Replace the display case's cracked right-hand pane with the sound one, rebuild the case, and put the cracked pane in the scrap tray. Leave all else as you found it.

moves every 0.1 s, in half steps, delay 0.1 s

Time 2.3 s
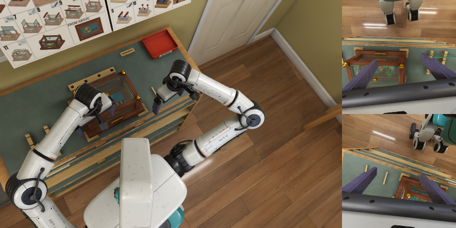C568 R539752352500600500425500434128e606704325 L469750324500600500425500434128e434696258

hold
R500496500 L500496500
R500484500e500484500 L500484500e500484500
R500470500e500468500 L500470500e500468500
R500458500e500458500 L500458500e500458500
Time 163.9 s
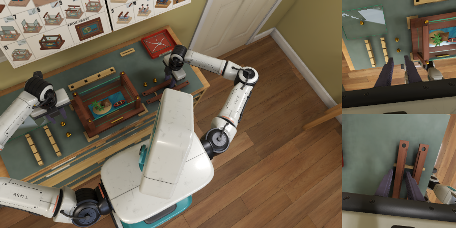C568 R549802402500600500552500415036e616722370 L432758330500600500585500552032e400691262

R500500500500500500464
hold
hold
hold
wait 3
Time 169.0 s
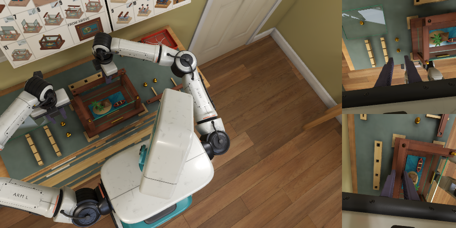C568 R473769384500600500552500415021e547707373 L432758330500600500585500552032e400691262

R500508500
R500510500498502500500
R500508500494502497500
R498504500487500492500
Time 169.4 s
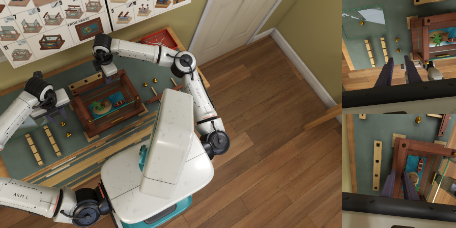C568 R473771384500600500552500414021e547708373 L432758330500600500585500552032e400691262

R496502499480500487500
R496504499485500494500
R498506500494500501500
R502506500497500504500
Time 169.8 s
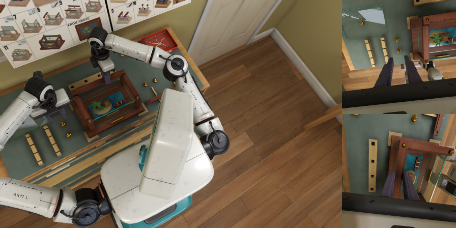C568 R472772384506599488551486415021e540711370 L432758330500600500585500552032e400691262

R502506500497500504500
R502504502
R504502503
R502502500500500498500
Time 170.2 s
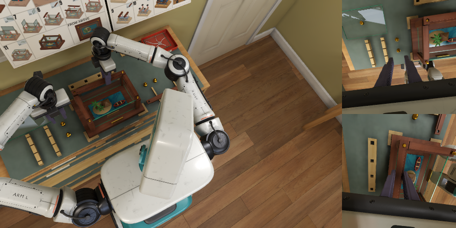C568 R473773384504599486552486416021e542711371 L432758330500600500585500552032e400691262

R502504500503500496500
R500504500503500496500
R498502500504500497500
R498504500510500501500
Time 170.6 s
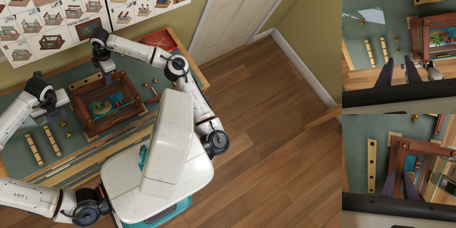C568 R473774384506599487551486415021e541711370 L432758330500600500585500552032e400691262

R500504500517500508500
R502502500517500510500
R500502500511500508500
hold
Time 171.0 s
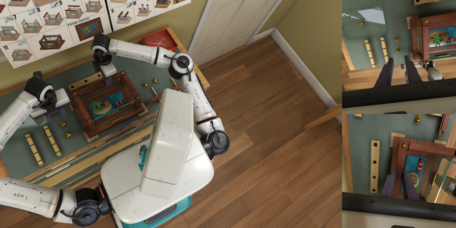C568 R473775384502600498552497414021e546710373 L432758330500600500585500552032e400691262

hold
hold
hold
R500502500502500500515
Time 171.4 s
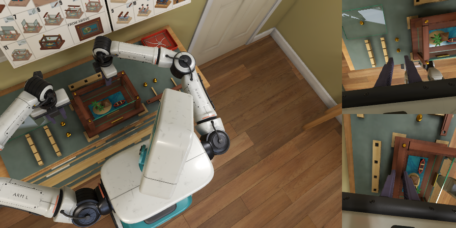C568 R473775384500600500552500414021e547710373 L432758330500600500585500552032e400691262

hold
R502502500
hold
hold
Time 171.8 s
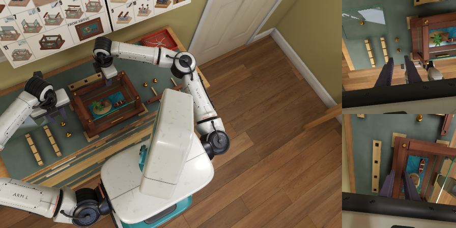C568 R473775384500600500552500414036e547710373 L432758330500600500585500552032e400691262

hold
R500496500
R500494500
R500490500
R500488500
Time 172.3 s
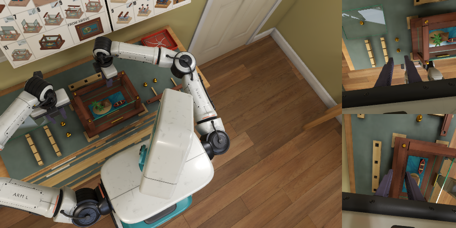C568 R473774384500600500552500414036e547709373 L432758330500600500585500552032e400691262

R500482500
R500476500
R510468501
R532456502e529470506
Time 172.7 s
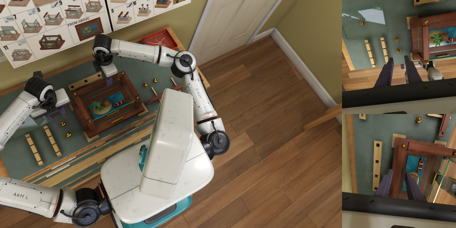C568 R473771384500600501552500414036e547707373 L432758330500600500585500552032e400691262

R562460506
R587478510
R599494511
R603500512
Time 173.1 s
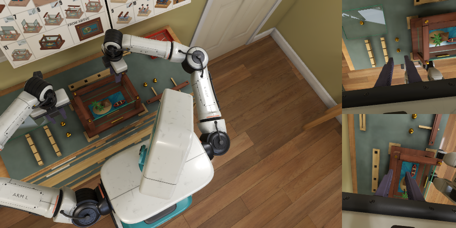C568 R488763385500600501552501414036e565703377 L432758330500600500585500552032e400691262

R605500512
R605500512
R604500510
R604500510
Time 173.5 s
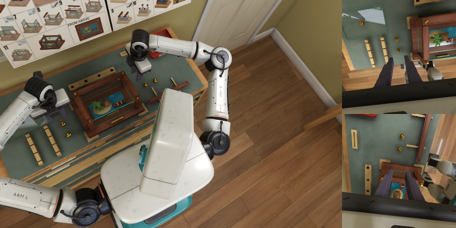C568 R508763387499600501552501414036e583704378 L432758330500600500585500552032e400691262

R605500512
R605502512
R604502510
R604500510
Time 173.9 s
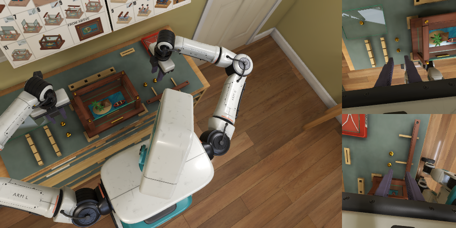C568 R534763390499600501552501414036e609708372 L432758330500600500585500552032e400691262

R595514511
R584542509
R557570508
R526590503e522524487
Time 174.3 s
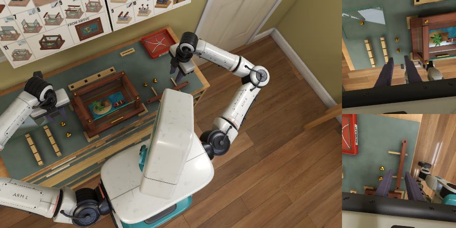C568 R554770392500600500552501414036e624714364 L432758330500600500585500552032e400691262

R506594501e506520497
R500584500e502520500
R500558500
R500526500
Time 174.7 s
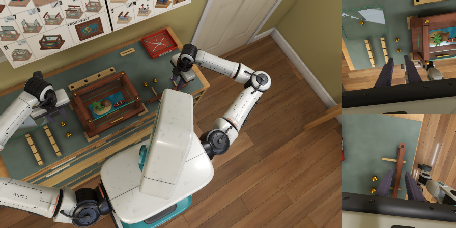C568 R555787392500600500552500415036e625717364 L432758330500600500585500552032e400691262

hold
hold
hold
hold
R498514500
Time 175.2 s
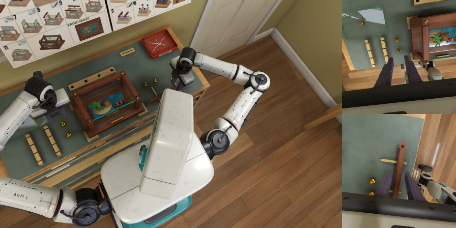C568 R555790392500600500552500414036e625718364 L432758330500600500585500552032e400691262

R498530498
R500540498498498500500
R500540500
R500538500500500500500
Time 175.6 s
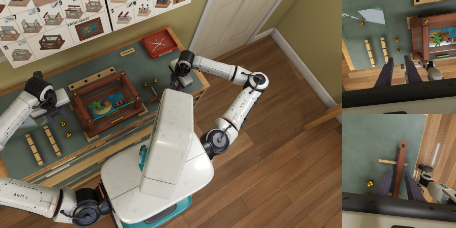C568 R555797392500600499552499415036e625720364 L432758330500600500585500552032e400691262

R500530500
R500516500
hold
R500500500
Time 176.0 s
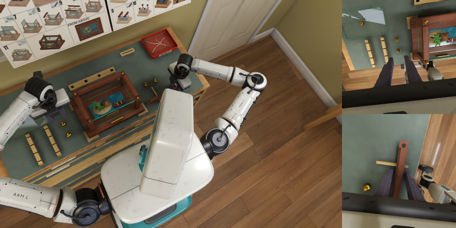C568 R555802392500600500552500415036e624722365 L432758330500600500585500552032e400691262

R500500500500500500464
hold
hold
hold
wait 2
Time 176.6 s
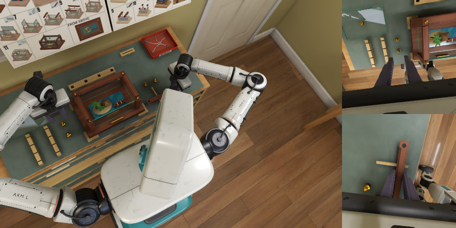C568 R555802392500600500552500415021e624722365 L432758330500600500585500552032e400691262

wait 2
R500496500
R500490500
R500482500
R500474500
R500454500
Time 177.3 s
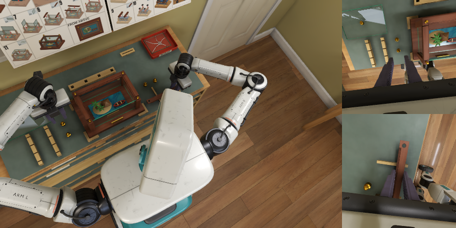C568 R555799392500600500552500415021e624721364 L432758330500600500585500552032e400691262

R500432500
R500414500e503470496
R498404498
R493400495
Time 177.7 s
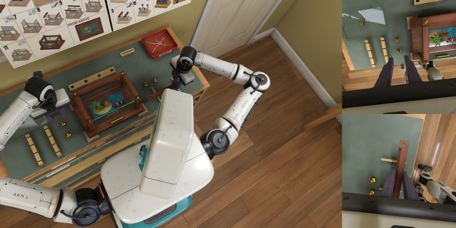C568 R555783392500600500552500415021e625715364 L432758330500600500585500552032e400691262

R483406488
R459432472
R435462455
R423484445
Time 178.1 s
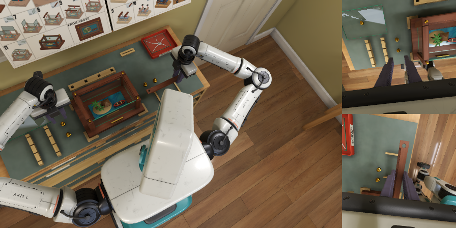C568 R549766387500600500552500415021e618710367 L432758330500600500585500552032e400691262

R417496440
R417500440e434476527
R417500440
R417500440
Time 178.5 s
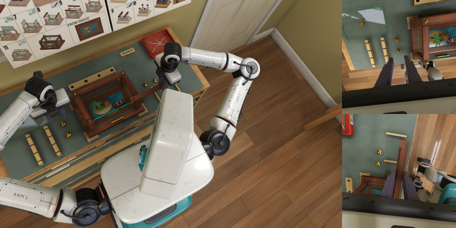C568 R533765376501600500552500415021e607706373 L432758331500600500585500552032e400691262

R417500440
R417500442
R417500442
R417500442
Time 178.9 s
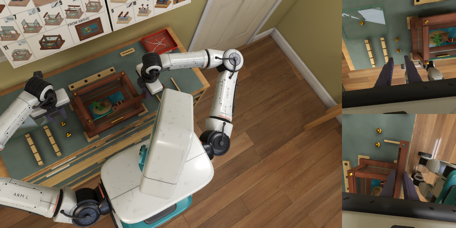C568 R512765362501600500552500415021e583701377 L432758330500600500585500552032e400691262

R419502443
R432512451
R450520463e447482489
R472514482e473476488
